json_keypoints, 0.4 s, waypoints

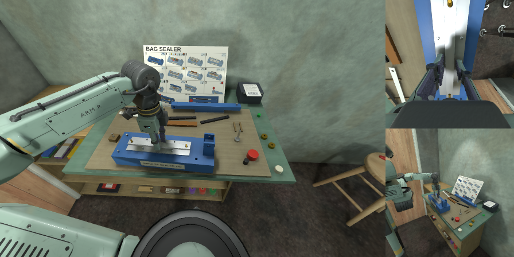R 572 108 99, 0 0 -100, -99 14 0, 26. Base. Camera 236 -3 520, 69 -2 -73, -4 -100 0
{"arm": {"points": [572.1, 108.3, 219.0, 594.8, 104.9, 99.0, 549.3, 111.5, 99.0]}, "base": [0.0, 0.0, 0.000]}

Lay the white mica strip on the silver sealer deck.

{"arm": {"points": [609.9, 132.1, 256.9, 635.7, 127.9, 136.9, 584.3, 136.2, 136.9]}, "base": [-0.2, 0.1, 0.000]}
